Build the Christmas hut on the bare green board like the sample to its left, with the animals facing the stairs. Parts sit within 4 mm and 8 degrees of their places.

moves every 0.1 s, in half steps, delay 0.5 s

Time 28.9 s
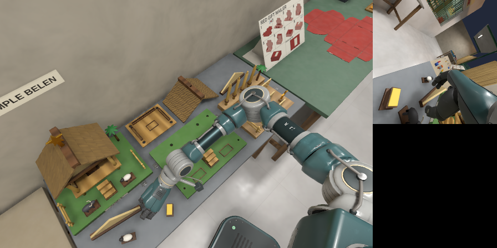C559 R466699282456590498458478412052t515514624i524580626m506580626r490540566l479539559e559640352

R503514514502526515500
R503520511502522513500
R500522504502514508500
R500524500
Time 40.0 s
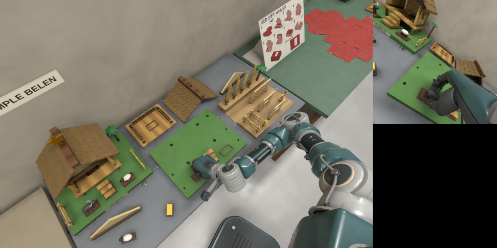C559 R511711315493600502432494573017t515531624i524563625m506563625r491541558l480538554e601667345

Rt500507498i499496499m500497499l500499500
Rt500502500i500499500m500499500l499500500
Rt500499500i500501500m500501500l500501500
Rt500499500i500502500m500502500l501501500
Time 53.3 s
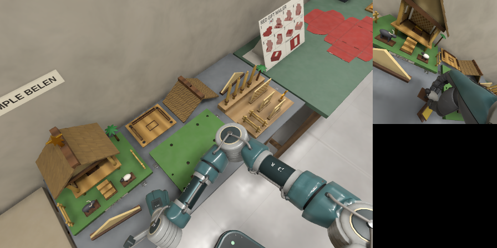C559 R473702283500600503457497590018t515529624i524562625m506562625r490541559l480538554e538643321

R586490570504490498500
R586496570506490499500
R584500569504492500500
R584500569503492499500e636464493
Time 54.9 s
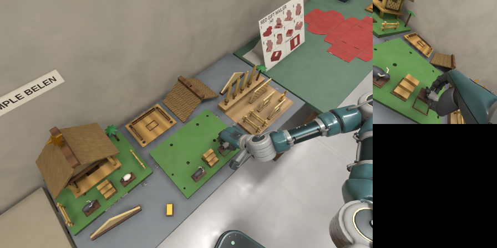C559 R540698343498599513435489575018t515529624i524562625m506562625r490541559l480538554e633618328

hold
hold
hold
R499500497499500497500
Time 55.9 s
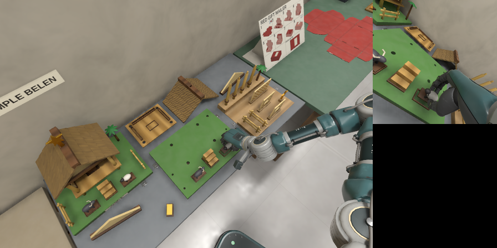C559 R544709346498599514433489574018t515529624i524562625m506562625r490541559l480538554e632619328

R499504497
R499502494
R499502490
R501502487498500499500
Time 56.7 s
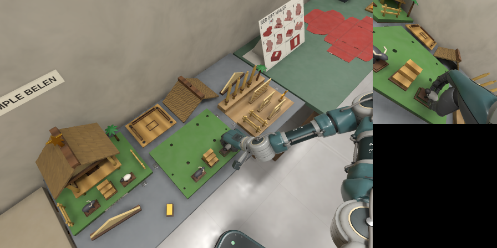C559 R544711346500599512433491574018t515529624i524562625m506562625r490541559l480538554e631620329

R500504507485500498500
R499502502
R500500500
hold
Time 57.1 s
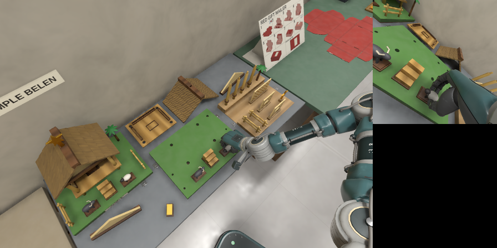C559 R544712345501600508433495574018t515529624i524562625m506562625r490541559l480538554e630620329

hold
R501500498500500500500
R500500500496500495500
R500500500495500492500
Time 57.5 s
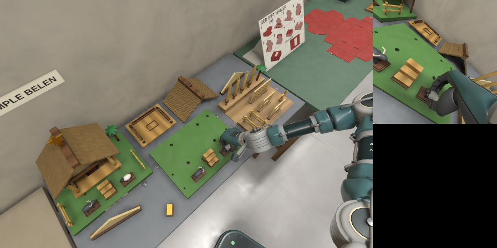C559 R544713346503600498432504574018t515529624i524561625m506562625r490541559l480538554e630620329

R498502499
R499502497
R502502497
hold
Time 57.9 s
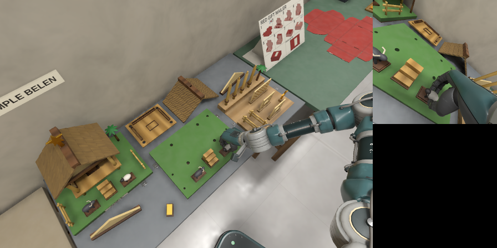C559 R544713346504600497432504573018t515529624i524562625m506562625r490541559l480538554e630620329

hold
Rt501507498i499497499m500497499l500499500
R502500497t500501500i500499500m500499500l500500501
Rt500499500i500501500m500501500l500501500
Rt500498500i500502500m500502500l500501500
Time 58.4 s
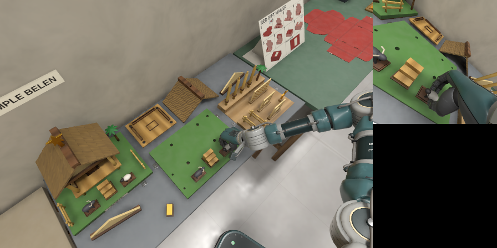C559 R544713346507600496432508573018t515529624i524561625m506561625r490541559l480538554e629620330

Rt500498500i500502500m500502500
R499496497t500498500i500503500m500503500
R499480497t500494500i500508500m500508500r500500502l501500502
R498462499t500496500r500499504l500500502
R501440498
R503432499500498500500r500499503l500500502
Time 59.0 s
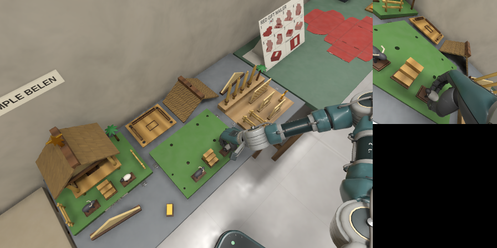C559 R544713346507600496433508573021t515527624i524563625m507563626r490541558l479539554e629620330

R508444505500490500500
R514468511500480500500r500500502l500500502e532492480
R522486518499470502500r500500502e533496478
R527496521499464502500l500500502e531494477
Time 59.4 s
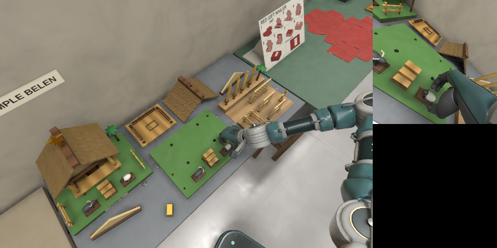C559 R544708346507600496433508573033t515522624i524571625m507571626r491540561l479539556e631619329

R528498522501462503500r500500502e527492479
R530498521501462503500r499501501
R528498522501460503500
R528498522501460503500
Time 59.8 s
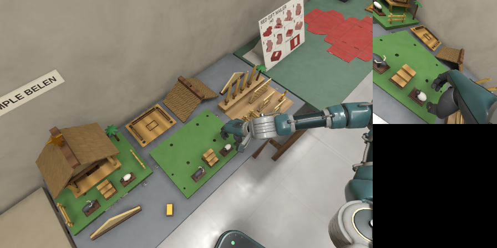C559 R546699348507600496426508566035t515522624i524571625m507571626r491539564l479538558e637616325

R528498522501460503500
R528498522501462503500
R528498522502462501500
R527498521501460503500
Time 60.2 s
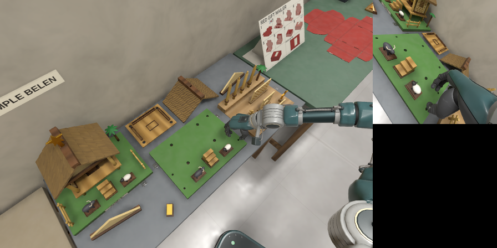C559 R552698354506600498411506544035t515522624i524571625m507571626r490540566l478538559e642615321

R527498521499460502500
R526498523499460502500
R528496522499460502500
R528496522501460503500
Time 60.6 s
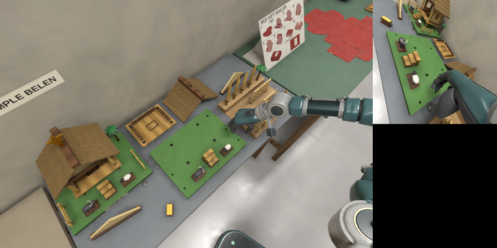C559 R558698360504600500402504518035t515522624i524571625m507571626r490540566l478539560e644614320

R528498522501460503500
R527498524499462502500
R527498524499462502500
R528498522500462500500
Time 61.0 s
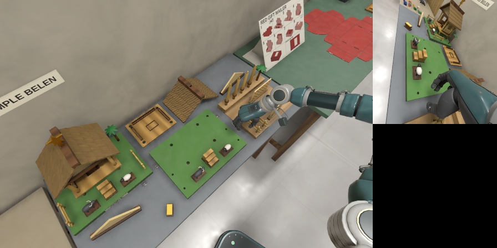C559 R563698365503600500401503490035t515522624i524571625m507571626r490540566l478539560e643616321

R528500522500462500500
R527502521500464500500
R523510516499470502500
R517518511499476502500
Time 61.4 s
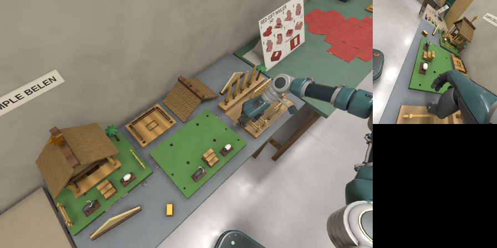C559 R569698371501600500407501463035t515522624i524571625m507571626r490540566l478539560e639617324

R511524505500486500500
R504524500501494498500
R502514497
hold
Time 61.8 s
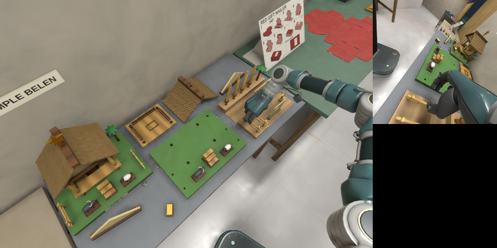C559 R574698376500600500420500440035t515522624i524571625m507571626r490540566l478539560e632618329

hold
hold
hold
R499498497
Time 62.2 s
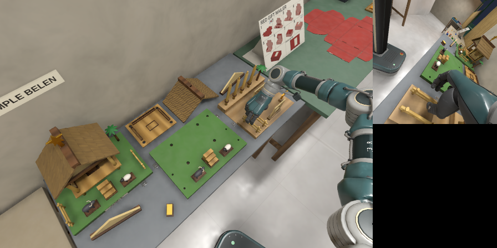C559 R576703378500600500426499433035t515522624i524571625m507571626r490540566l478539560e626620332

R498498496
hold
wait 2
R499506497t500505500i500495500m500494500
R499518497
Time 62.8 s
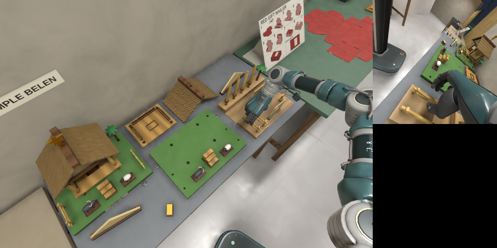C559 R576703378500600500426500433035t515522624i524571625m507571626r490540566l478539560e626620332

R499526497i500495500m500494500
R501528498t500504500i500495500m500494500
R500522496t500504500i500495500m500494500
R500514496t500504500i500495500m500494500
Rt500504500i500495500m500494499
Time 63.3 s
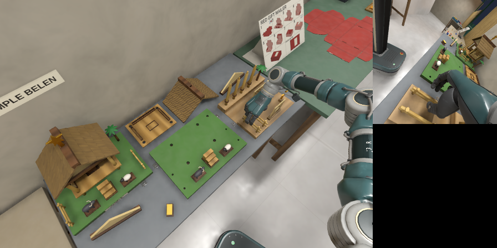C559 R576704378500600500426500433030t515524624i524569625m507569626r490540566l478539560e626620332

Rt500504500i500495500m500494499
Rt500504500i500495500m500494500
Rt500504500i500495500m500495500
Rt500504500i500495500m500496500
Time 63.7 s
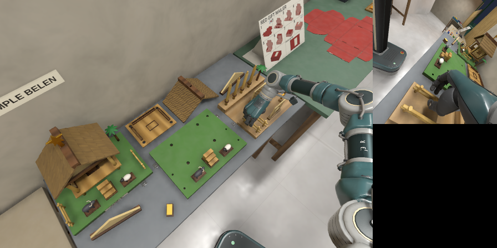C559 R576710378500600500426500433018t515529624i524563625m507561626r490540566l478539560e623622333

Rt499500500i500494500m500499500
Rt500504499i500499499m499497499
Rt501510497i499497498m499495497r500500498l501501498
Rt502517494i498495497m499492496r500500497
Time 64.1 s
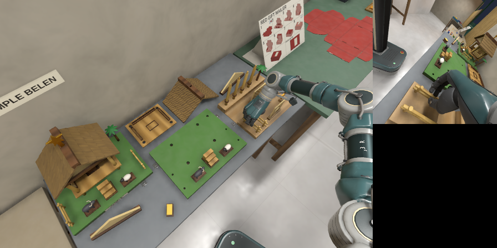C559 R576710378500600500426500433007t515534624i524557626m507554625r490540566l478539560e623622333

Rl501501497
Ri499494498m499491496r500500497
Rt501515495r500500497l501500498
Rl501499499
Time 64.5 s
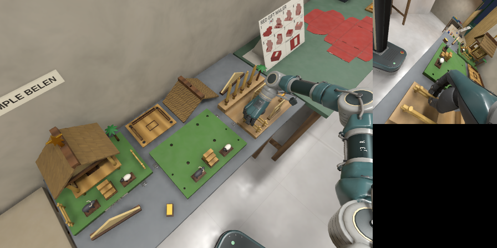C559 R576710378500600500426500433003t515534625i524553626m506553626r490540566l478539559e623622333

Rm500491495l501498499
Ri498494497l501499499
hold
Rm499493497
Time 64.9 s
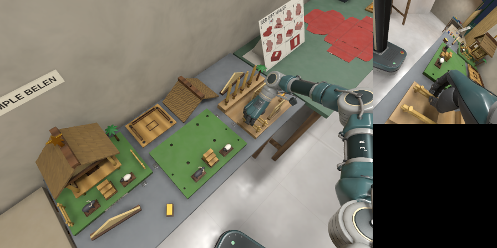C559 R576710378500600500426500433001t515536624i524553625m506553626r490540562l479540556e623622333

hold
hold
hold
hold
hold
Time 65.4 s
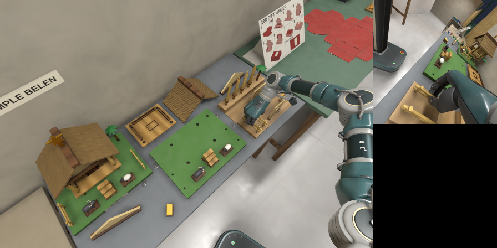C559 R576710378500600500426500433001t515536624i523552625m507552625r490540560l479538555e623622333

R502488497
R502478497
R500468496
R499462494
R494454491
R485450486
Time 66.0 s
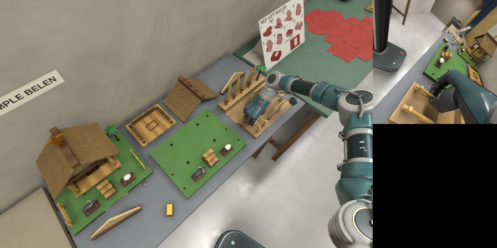C559 R576710378500600500426500433001t515536624i523553625m506552626r490540560l479538555e623622333

R466458472
R445472456
R427482443
R418484435
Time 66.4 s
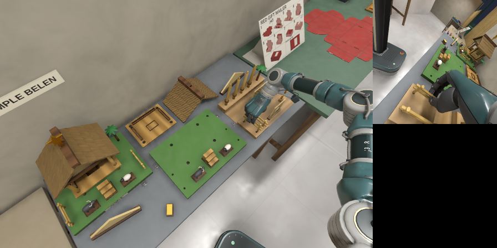C559 R576705377500600500426500433001t515537624i523553625m506552626r490540560l479538555e626620332

R413486432500498500500
R413486432
R414486430
R416484431
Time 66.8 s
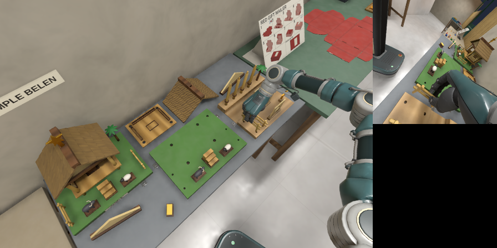C559 R569697372500600500426500433001t515537624i523553625m506553626r490540560l479538555e629619330

R415486433e467500519
R415486433
R413486432
R413486432499498502500e449498522
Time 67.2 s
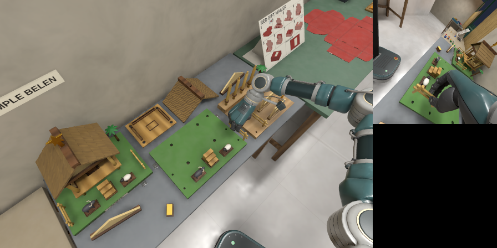C559 R552694359500600500426500432001t515537624i523553625m506553626r490540560l479538555e628619331

R415486433e441496522
R415488433e438498520
R415492433e432500519
R415494433e424500516
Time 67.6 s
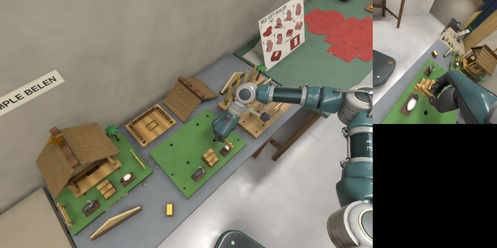C559 R534691345500600500426500432001t515537624i523553625m506553626r490540560l479538555e621619334

R420502436e423498514
R425514439
R431530445
R436544448
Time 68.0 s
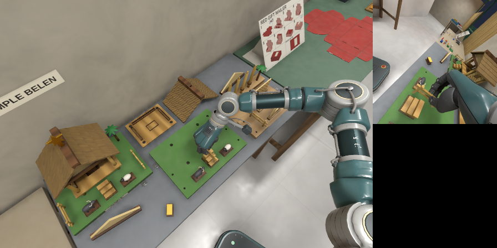C559 R516689331500600500427500432001t515537624i523553625m506553626r490540560l479538555e609619338

R452554460502498501500
R470556472
R488544485
R497530493
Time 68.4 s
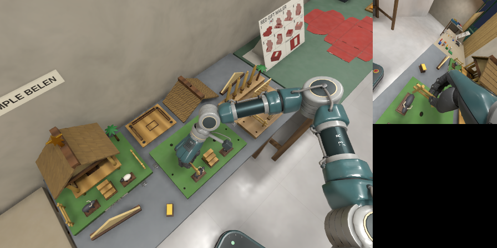C559 R499690318500600499427500432001t515537624i523553625m506553626r490540560l479538555e593618341

R501514498
hold
hold
hold
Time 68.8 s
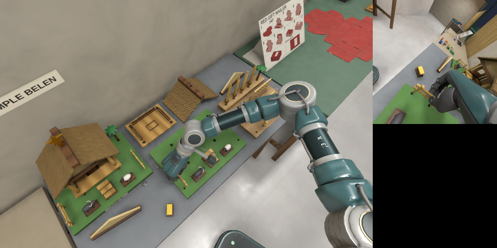C559 R489700309500600500428500431001t515537624i523553625m506553626r490540560l479538555e580623341

R501498498501500503500
R501500498501500506500
R502502497503500507500
R502504497505500508500e509498501
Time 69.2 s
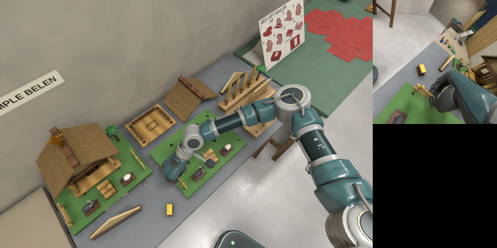C559 R488704309500600500428500431001t515537624i523553625m506553626r490540560l479538555e579625340

R502504497503500507500
R501502498
R501502498
R499504497
R500508496
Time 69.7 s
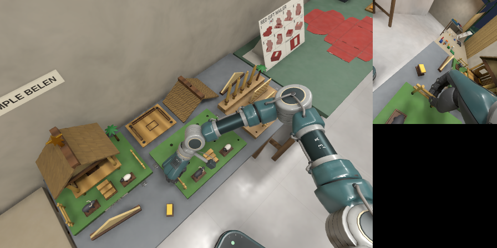C559 R488705309497600501428498431001t515537624i523553625m506553626r490540560l479538555e580626340

R500508496
R501508498
R501508498
R501510498
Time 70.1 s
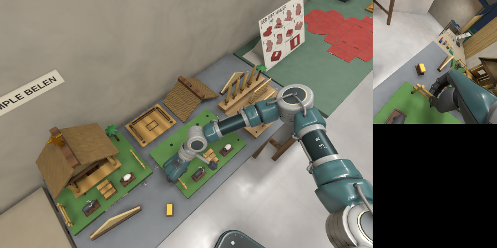C559 R488706309494600502428497431001t515537624i523553625m506553626r490540560l479538555e581625340

R499510497
R500508496
R500506496
R502506497
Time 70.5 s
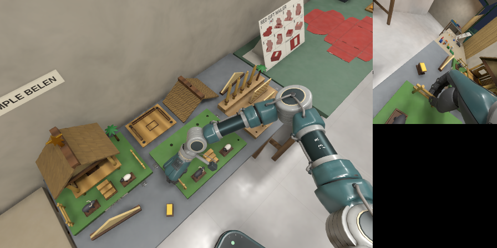C559 R488707309494600502428497431001t515537624i523553625m506553626r490540560l479538555e580626340

hold
hold
R501500498t501511496i499495498m499494497l500499500
R501498498t500504499i500498499m500498499l500499500
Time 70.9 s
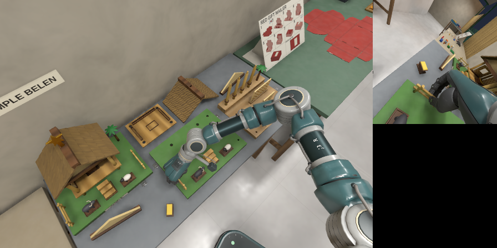C559 R488710309494600502428497431001t515537624i523553625m506553626r490540560l479538555e580627340

Rt500499500i500501500m500501500l500501500
Rt500499500i500501500m500501500l500501500
Rt500498500i500502500m500502500
R500496496t500498500i500502500m500502500l501500500
R500480496t500495500i500506500m500507500r500500501l501500501
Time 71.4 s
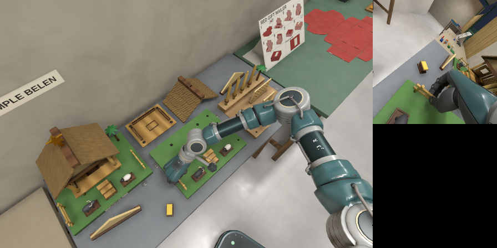C559 R488710309494600502428497431001t515537624i523553625m506553626r490540560l479538555e580628340

R499458497t500490500i500512500m500514499r500500502l501500502
R499424497t500491500i500512500m500513499l500500503e514466504
R499400497t500495500r500500502l500500503e518456504
R500386496t500498500r500500502l500500503e521452504
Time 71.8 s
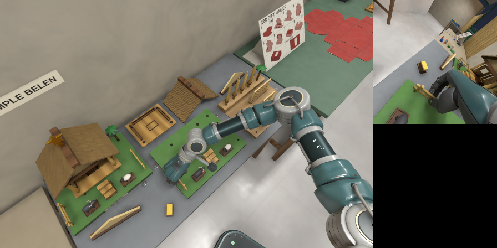C559 R488710309494600502428497431006t515534624i524555625m506555626r490540560l479539555e580628340

R502386497r500500502e520458503
R499394497r500500502e514462500
R499410497r500500502e510468499
R500436496
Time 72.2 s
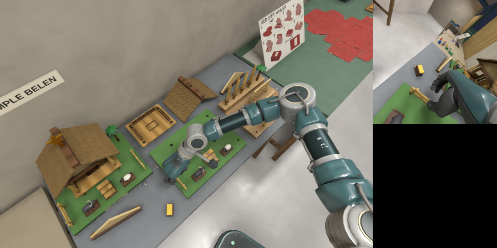C559 R488699309493600502428497431027t515525624i524567625m506568625r490540562l479538557e582624341

R499458497
R501480498
hold
hold
